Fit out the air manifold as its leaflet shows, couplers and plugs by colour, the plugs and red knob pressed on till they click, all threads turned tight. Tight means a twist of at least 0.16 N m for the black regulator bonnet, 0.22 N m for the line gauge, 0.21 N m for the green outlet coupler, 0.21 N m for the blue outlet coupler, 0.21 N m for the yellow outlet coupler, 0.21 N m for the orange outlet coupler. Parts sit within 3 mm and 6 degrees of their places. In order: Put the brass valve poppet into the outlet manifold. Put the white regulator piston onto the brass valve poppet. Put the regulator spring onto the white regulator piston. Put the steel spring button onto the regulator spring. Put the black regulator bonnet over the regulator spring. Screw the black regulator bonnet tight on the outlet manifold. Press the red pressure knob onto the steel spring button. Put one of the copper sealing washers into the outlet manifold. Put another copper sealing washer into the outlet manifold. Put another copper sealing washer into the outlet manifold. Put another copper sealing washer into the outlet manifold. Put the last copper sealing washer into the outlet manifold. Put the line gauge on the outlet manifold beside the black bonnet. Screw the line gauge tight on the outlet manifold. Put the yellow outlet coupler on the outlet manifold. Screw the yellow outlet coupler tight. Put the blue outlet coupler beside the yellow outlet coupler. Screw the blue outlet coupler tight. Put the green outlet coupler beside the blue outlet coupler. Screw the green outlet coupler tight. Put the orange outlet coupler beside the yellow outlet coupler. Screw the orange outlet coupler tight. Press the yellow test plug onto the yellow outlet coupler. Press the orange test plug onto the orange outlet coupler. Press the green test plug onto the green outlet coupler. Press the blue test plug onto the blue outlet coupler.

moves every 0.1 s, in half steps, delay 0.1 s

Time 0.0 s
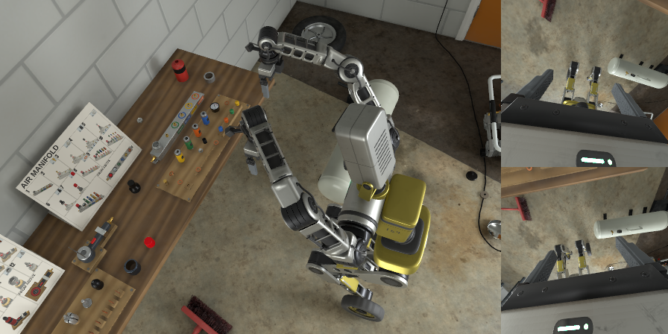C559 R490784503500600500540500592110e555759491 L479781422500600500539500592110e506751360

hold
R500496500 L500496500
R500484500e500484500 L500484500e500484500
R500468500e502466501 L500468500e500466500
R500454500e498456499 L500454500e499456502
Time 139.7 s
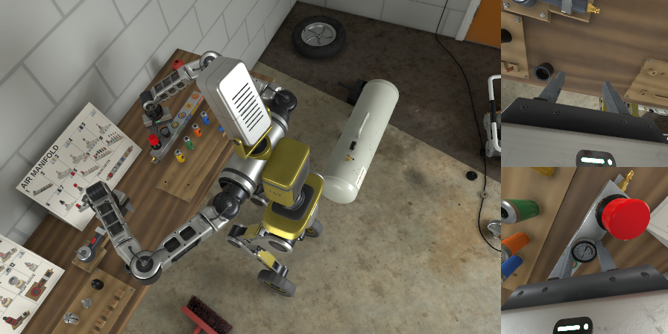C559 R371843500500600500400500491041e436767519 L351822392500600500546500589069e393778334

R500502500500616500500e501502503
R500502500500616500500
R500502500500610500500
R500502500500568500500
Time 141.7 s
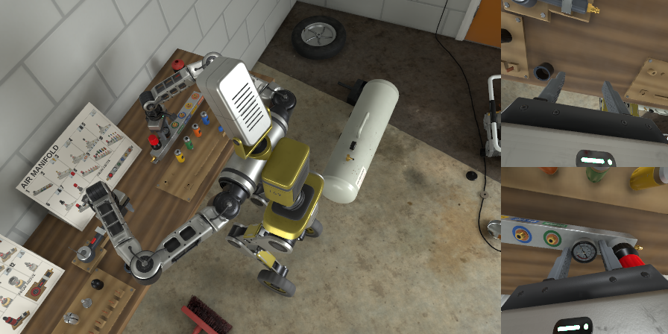C559 R371844500500600500511500401051e437775524 L351822392500600500546500589069e393778334

R500500500500384500500
R500502500500384500500
R500500500500384500500e503504504
R500500500500384500500
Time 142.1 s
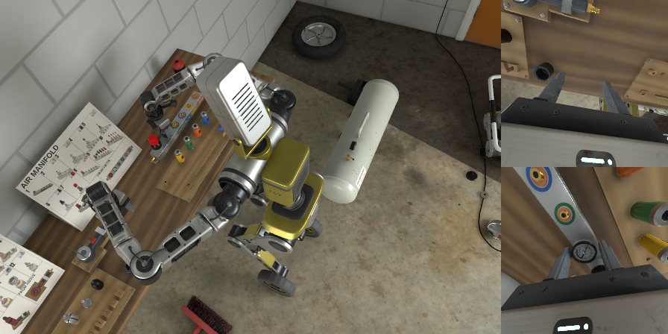C559 R371844499500600500583500445051e437777525 L351822392500600500546500589069e393778334

R500500500500382500500
R500500500498382499500
R500500500498384499500
R500500500500384500500
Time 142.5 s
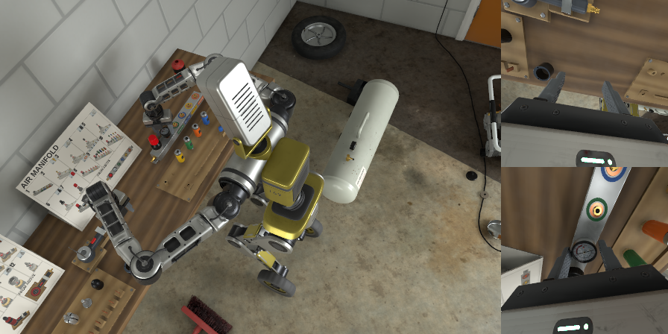C559 R371844500500600500596500529051e437780526 L351822392500600500546500589069e393778334

R500500500500384500500
R500502500500384500500
R500500500500400500460e500500500
R500500500500482500460
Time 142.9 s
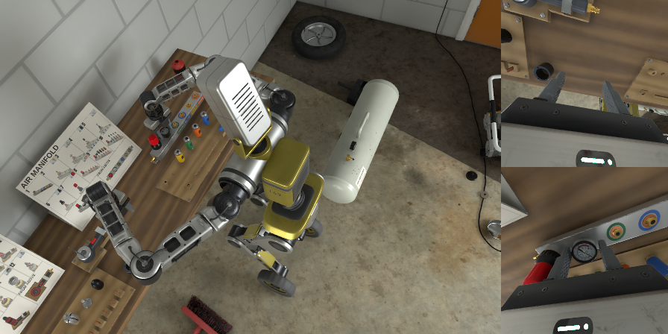C559 R371844500500600500543500590042e437782526 L351822392500600500546500589069e393778334

R500500500500570500460
R500500500500610500490
R500500500500618500490
R500500500500620500490
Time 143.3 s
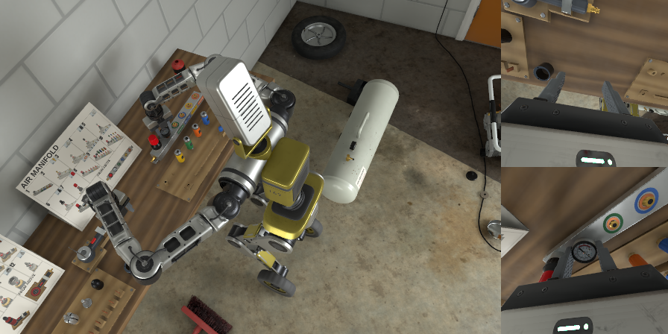C559 R371844499500600500590500544041e437780526 L351822392500600500546500589069e393778334

R500500500500620500500
R500500500500620500500e498486495
R502500501500620500500
R502500501501618498500
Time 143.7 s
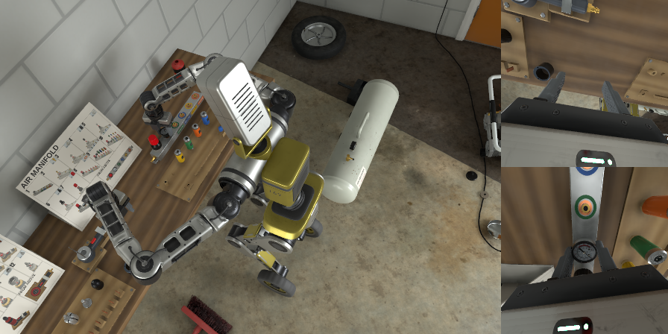C559 R370844499499600500590500456041e437778525 L351822392500600500546500589069e393778334

R502500501501618498500
R502500501500620500500
R502500501500620500500
R502500501501620498500e499482490
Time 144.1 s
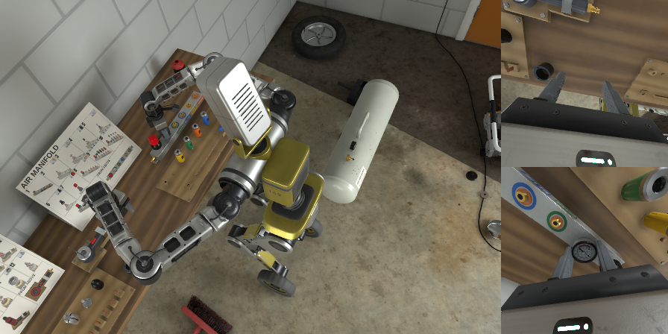C559 R370844500500600500522500403041e437776524 L351822392500600500546500589069e393778334

R502500501500620500500
R502500501500618500500
R502500501498618499500
R502500501498620499500
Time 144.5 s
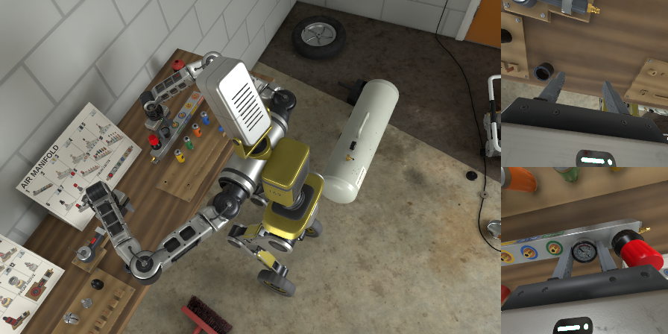C559 R370844500500600500438500422041e437773523 L351822392500600500546500589069e393778334

R500500500500620500500
R500500500500620500500
R500500500500620500500e499480486
R500500500500618500500
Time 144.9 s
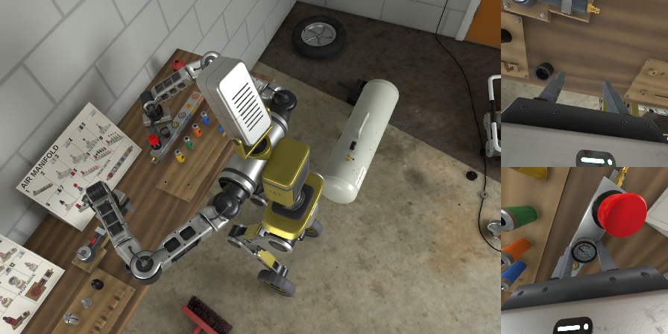C559 R371844500500600500400500500041e437770520 L351822392500600500546500589069e393778334

R500500500500618500500
R500500500500620500500
R500500500500612500500
R500500500500570500500
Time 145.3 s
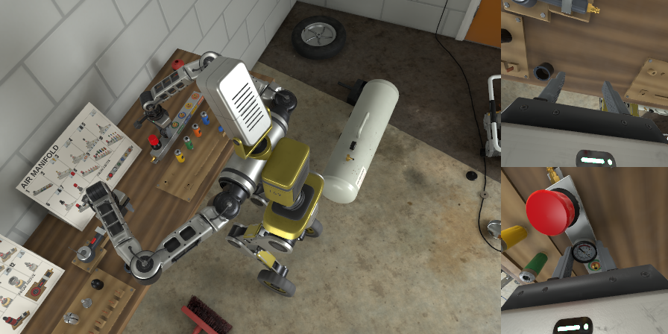C559 R371844500500600500436500577041e436766518 L351822392500600500546500589069e393778334

hold
hold
hold
R500500500500450500510
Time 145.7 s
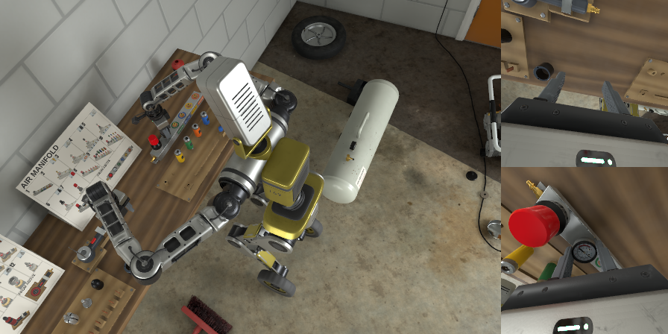C559 R371844500500600500444500583041e436766518 L351822392500600500546500589069e393778334

R500500500500400500500
R500500500500382500500
R500500500500382500500
R500500500500382500500
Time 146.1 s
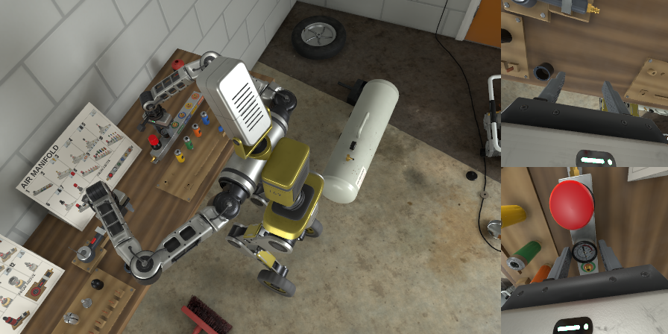C559 R371844499501600500401501517051e437769520 L351822392500600500546500589069e393778334

R500500500500382500500
R500500500500380500500
R500500500500380500500e500508504
R500500500500382500500
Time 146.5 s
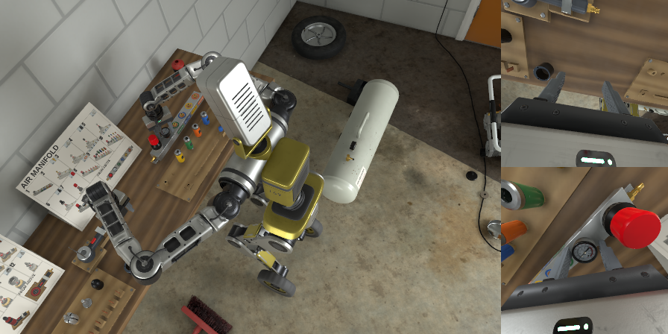C559 R371844500500600500425501434051e437772522 L351822392500600500546500589069e393778334

R500500500500382500500
R500500500500382500500
R500500500500380500500
R500500500500380500500
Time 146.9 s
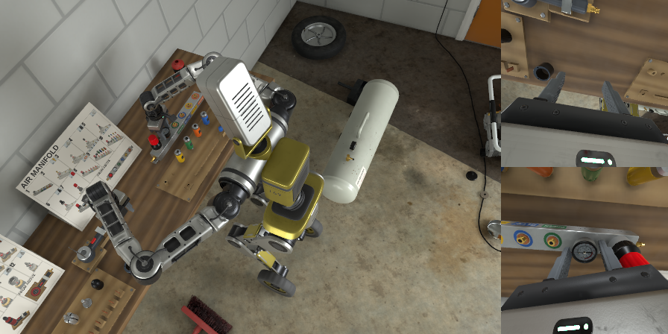C559 R371844500500600501505501400051e437775524 L351822392500600500546500589069e393778334

R500500500500382500500
R500500500498382499500
R500502500500380500500
R500500500500380500500e501504503
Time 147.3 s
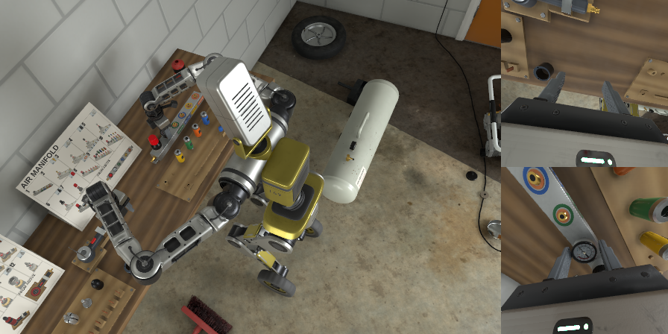C559 R371844500500600500581500442051e437778525 L351822392500600500546500589069e393778334

R500500500500382500500
R500500500500382500500
R500502500500382500500
R500500500500380500500
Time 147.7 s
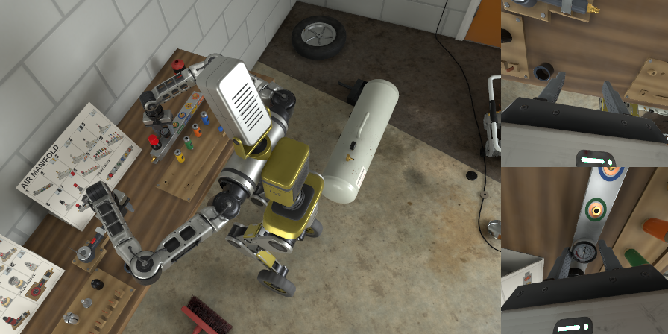C559 R371844500500600500596500526051e437780526 L351822392500600500546500589069e393778334

R500500500500380500500
R500500500500382500500
R500500500500398500460
R500500500500480500460
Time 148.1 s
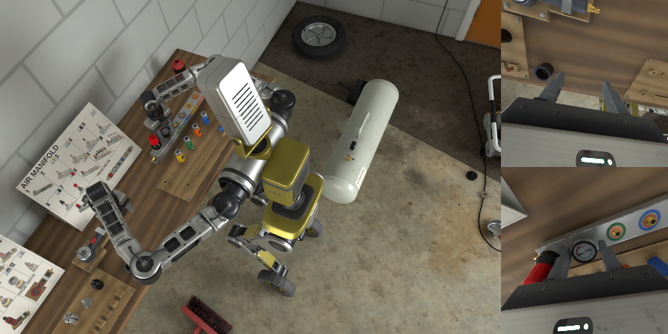C559 R371844500500600500544501590049e437782527 L351822392500600500546500589069e393778334

R500500500500570500460e497490496
R500500500501612498490
R500500500501618498490
R500500500500620500490
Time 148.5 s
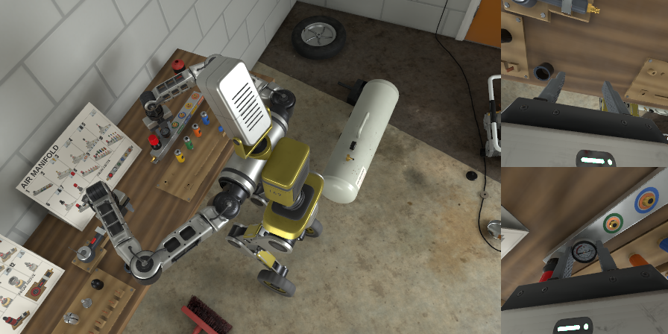C559 R371844499499600500590501543042e437780526 L351822392500600500546500589069e393778334

R500500500500620500500
R500500500500620500500e500488496
R500500500500620500500
R500500500500618500500
